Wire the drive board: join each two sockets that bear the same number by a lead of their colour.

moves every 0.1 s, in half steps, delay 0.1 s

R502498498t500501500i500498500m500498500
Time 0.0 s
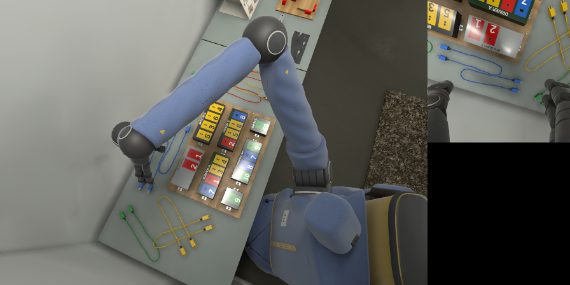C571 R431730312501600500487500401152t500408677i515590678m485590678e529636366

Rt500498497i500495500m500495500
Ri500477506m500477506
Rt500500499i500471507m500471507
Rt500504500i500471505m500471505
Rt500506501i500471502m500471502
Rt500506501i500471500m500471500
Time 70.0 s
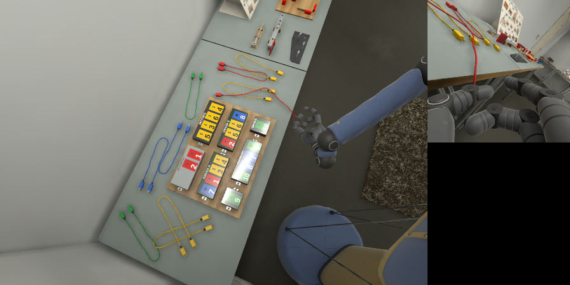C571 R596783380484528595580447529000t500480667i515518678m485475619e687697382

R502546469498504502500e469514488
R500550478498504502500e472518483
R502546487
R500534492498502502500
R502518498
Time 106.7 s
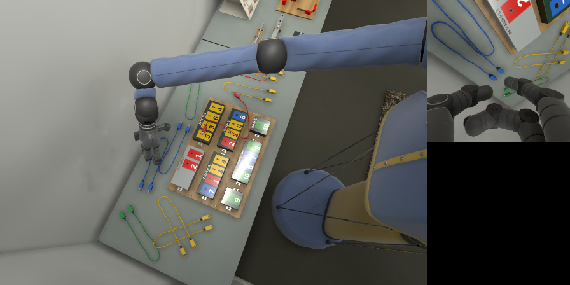C571 R426740315482590459546471416000t500479666i515518678m485474618e541678386

hold
hold
hold
hold
hold
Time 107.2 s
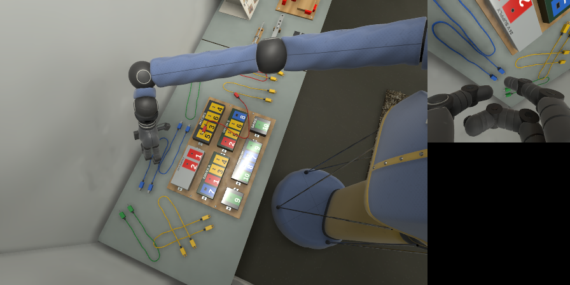C571 R425740316482590459546471416000t500479666i515518678m485474618e541678386

R499496496
R497490495500498502500
R494484493501496504500e491480504
R494480489501496506500e490474512
R491474487499494506500e489468515
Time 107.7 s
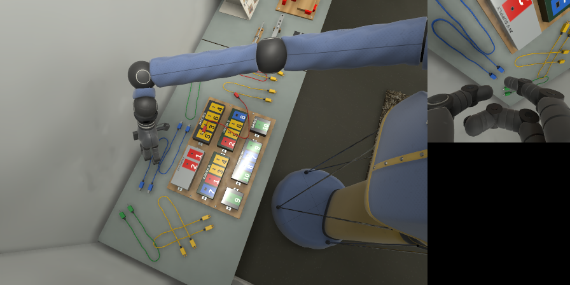C571 R425739315482589459548471417000t500479666i515518678m485474618e541677387

R491470484500492508500e486466513
R491468484500492508500e487462515
R490464482500490510500e486454519
R492466481500488510500e486450521
R494464481500484510500e484440524
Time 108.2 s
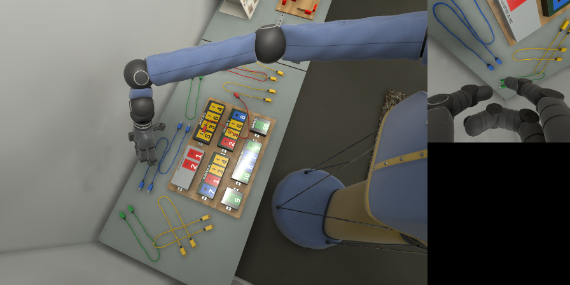C571 R422732312478588458555475420000t500479666i515518678m485474618e539668392

R498468480498484511500e485440526
R503470483500482510500e487436527
R510476488500480508500e489436527
R514478491499478506500e493432528
R522484500499478504500e496428531
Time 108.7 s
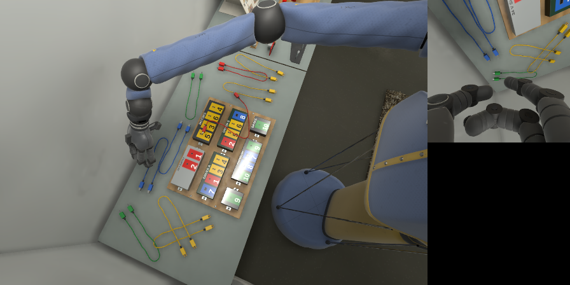C571 R421725308477586454569481430000t500479666i515518678m485474618e536653400

R527488505499478504500e496426531
R535492513498476502500e498426531
R541498522500476500500e502426530
R547502531500476498500e504424530
R553504540499476494500e508426527
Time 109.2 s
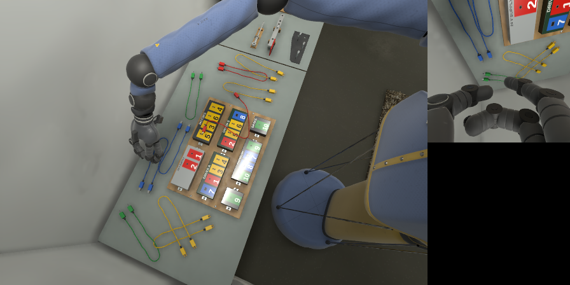C571 R429723311485585450582483445000t500479666i515518678m485474618e536634410

R559504549498478492500e506428527
R563506557500480490500e507428523
R566506562500480490500e511428522
R567504568498482488500e513430524
R570502572497482486500e514440520
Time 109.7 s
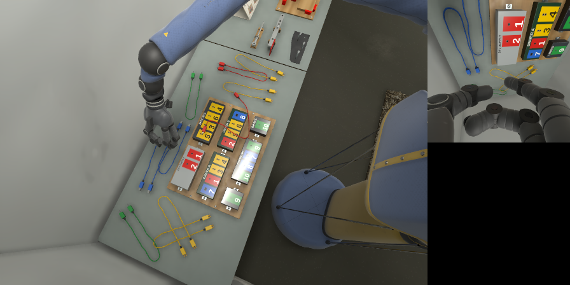C571 R444725325500585448590477462000t500479666i515518678m485474618e539613419

R568496572497484486500e514440520
R565496570499486486500e513448516
R563494569499488486500e513454512
R560492565499490486500e512458510
R555488558498492488500e512460508
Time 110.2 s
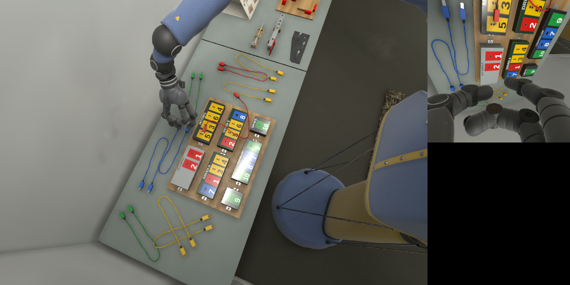C571 R462725345516583447591466474000t500479666i515518678m485474618e544598426

R551490551498492490500e509470504
R541488543498494490500e507474503
R535490534498496492500e504480499
R528492525499498494500e502488498
R520494516499498496500
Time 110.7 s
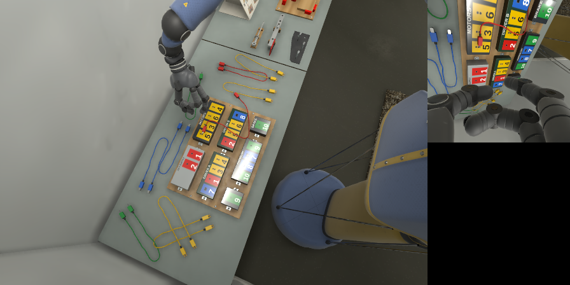C571 R473723358526580446589458480000t500479666i515518678m485474618e549588430

R510494508
R504496501
hold
hold
hold
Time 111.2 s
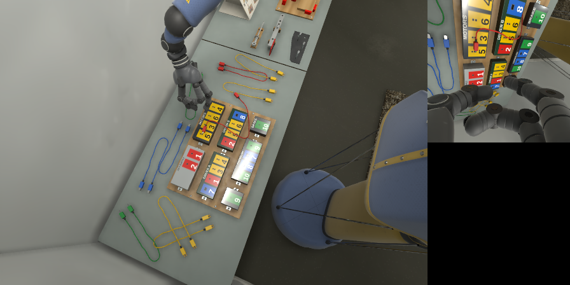C571 R476722361527580446588457481000t500479666i515518678m485474618e550587431

R502524498e489538494
R502548498e488568500
R504560497502500498500e486578501
R502550498e487560495
R501540496
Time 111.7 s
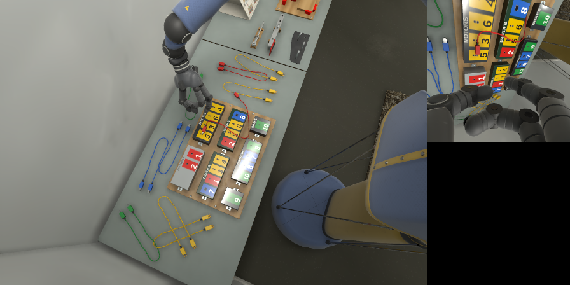C571 R476730361528580446588456481000t500479666i515518678m485474618e549596431

R501530496
R501514496
hold
hold
R509530502
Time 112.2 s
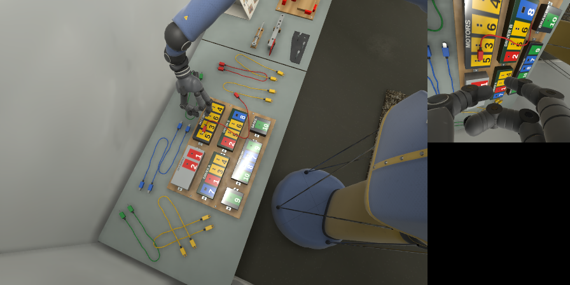C571 R476737361528580447588456481000t500479666i515518678m485474618e547602430

R513564505e494560499
R515586505500502502500e499584506
R509582504500504502500
R509572502
R506558499
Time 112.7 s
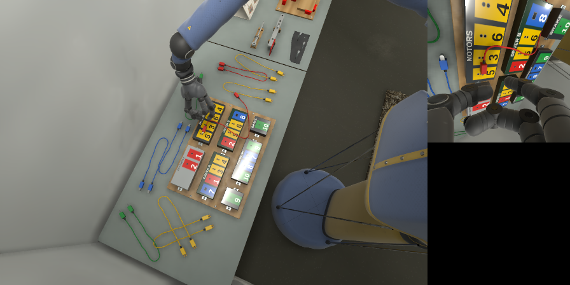C571 R478753363527580446588456480000t500479666i515518678m485474618e547615431

R504542497
R501530496
R500516498
hold
hold
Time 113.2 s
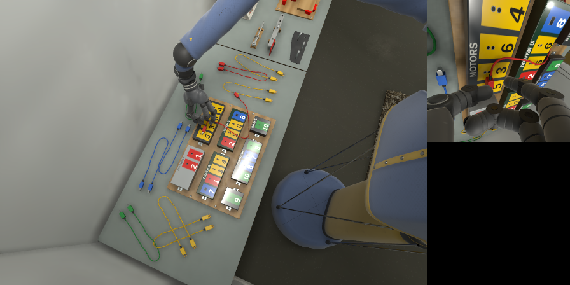C571 R479764363527580446588456479000t500479666i515518678m485474618e546623429

hold
hold
hold
R501496496
hold
hold
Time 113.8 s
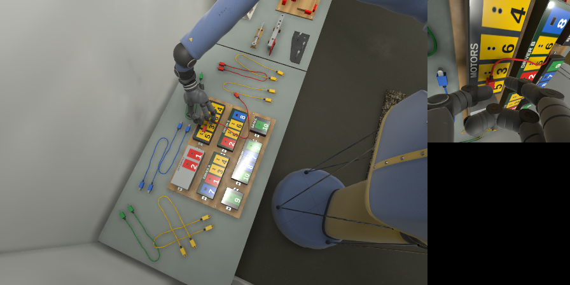C571 R479764363527580446588457479000t500479666i515518678m485474618e546623429

hold
R499504496
R496512493500498502500
R498518490
R498516490
R501512494
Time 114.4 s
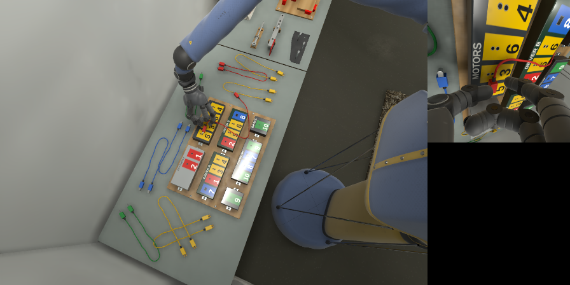C571 R478767362527580447588457480000t500479666i515518678m485474618e545624428

R503508495
R505504497
R505500497
R504498497
hold
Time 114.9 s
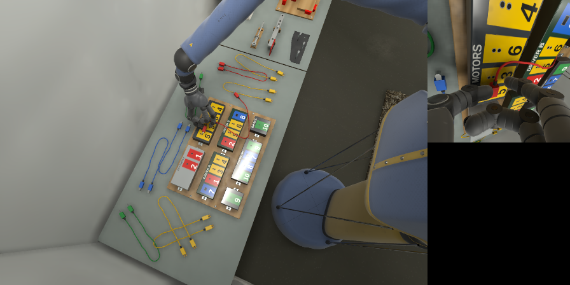C571 R478769362527580447588457480000t500479666i515518678m485474618e545626427

hold
hold
R504500497
R504502497
R502502498
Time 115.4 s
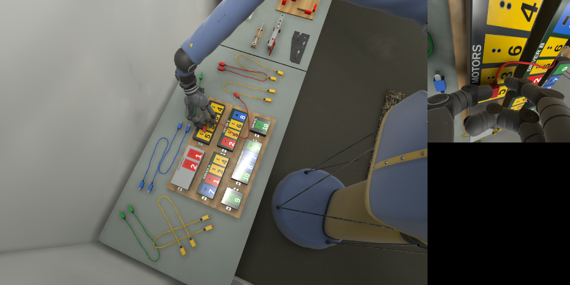C571 R479769361527580447588457480000t500479666i515518678m485474618e545626427

R499502496
hold
hold
hold
Ri500493499
Ri500491497
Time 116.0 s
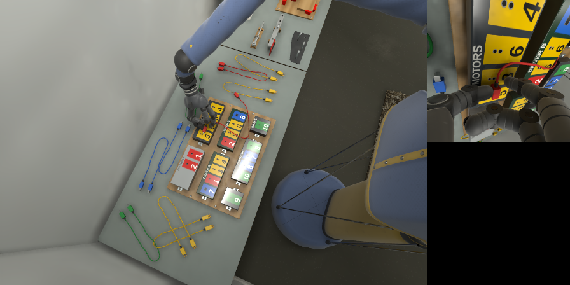C571 R478770361527580447588457480000t500479666i515518678m485474618e545627427

Ri500491497
Ri500491496
Ri500491496
Ri500491496
Ri500491496
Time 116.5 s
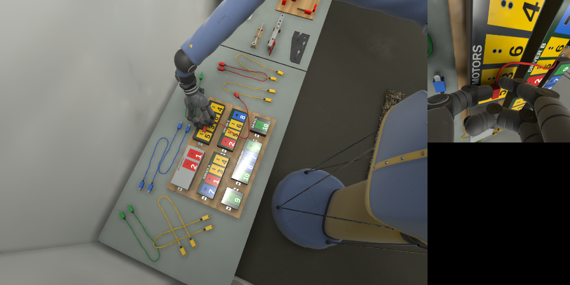C571 R478770361527580447588457480000t500479666i515508674m485474618e545627427

Ri500492496
Ri500492496
Ri500492496
Ri500492496
Ri500492496
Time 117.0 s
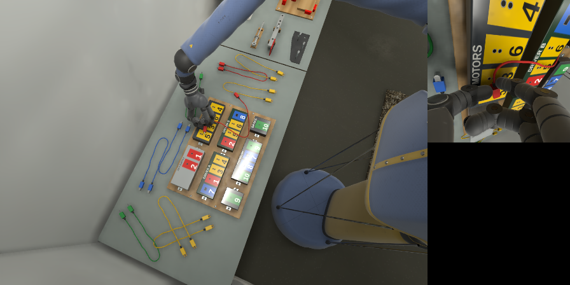C571 R478770361527580447588457480000t500479667i515504672m485474618e545627427

Ri500492496
R502494498
R502484498i500492496
R502472498i500492496
R504460497
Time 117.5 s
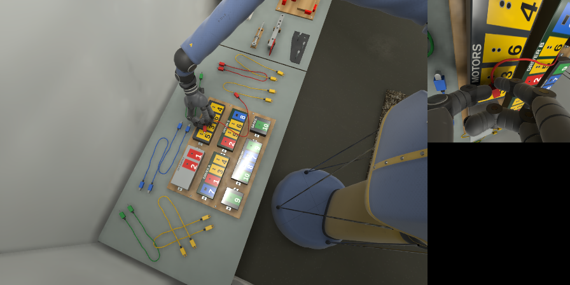C571 R478768361527580447588457480000t500477667i515501671m485474618e545626427

R503452495i500492495
R501448496t500503499
R502460498
hold
hold
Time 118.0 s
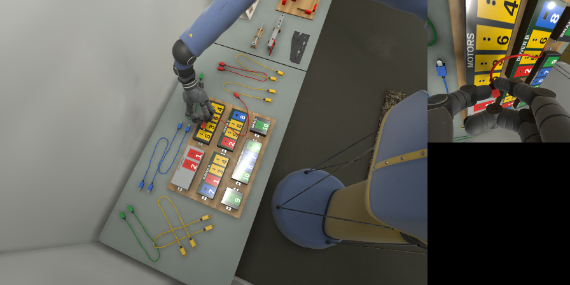C571 R478758361526581447588458480000t500477667i515501671m485474618e547619431

R501498496
hold
R502510498
R504532497
R503546495
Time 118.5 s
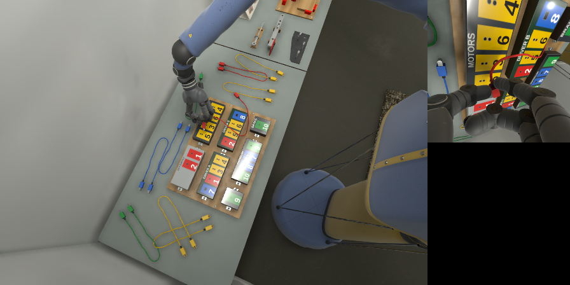C571 R478759361527580447588457480000t500477667i515501671m485474618e547619430

R499544496
R501534496
R502522498
R502512498
hold
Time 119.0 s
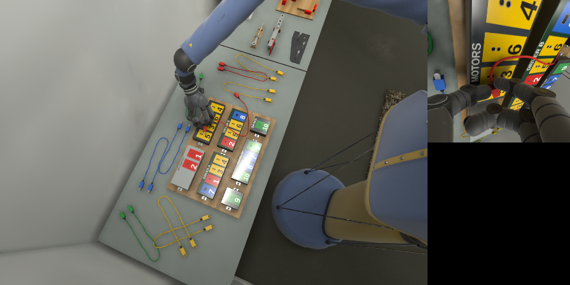C571 R478769361527580447588457480000t500477667i515501671m485474618e545627427

hold
hold
Rt500505498i500509504
Rt500507498
Rt500508497
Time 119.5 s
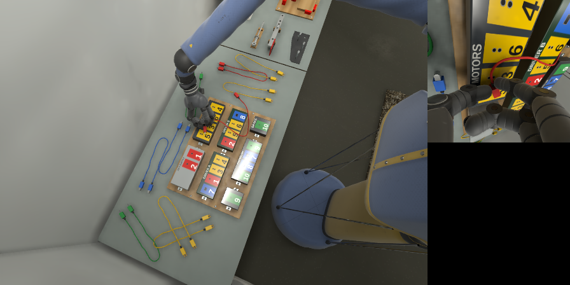C571 R478769361527580447588457480000t500479666i515503672m485474618e545627427

Rt500502500i500509504
Rt500498501i500509503
Rt500496502
Ri500505501
Rt500498501i500503501
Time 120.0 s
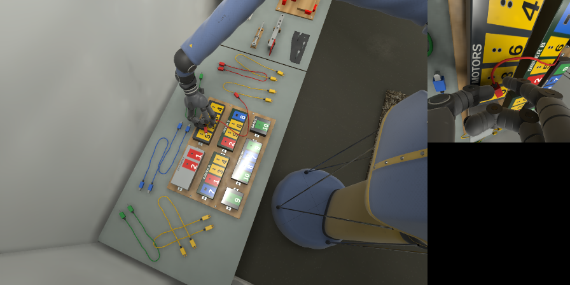C571 R478769361527580447588457480000t500481666i515516677m485474618e545627427

hold
hold
R502484498t500499500
R500466498
R498444500
R500430502e502452508
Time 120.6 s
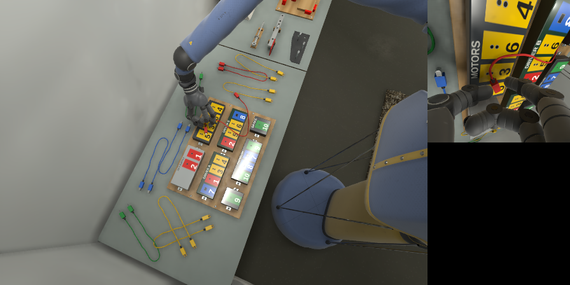C571 R478765361527580447588457480000t500479667i515518678m485474618e546625428

R499416504500498498500
R499408506
R499414504
R499424506500498500500
R500442502
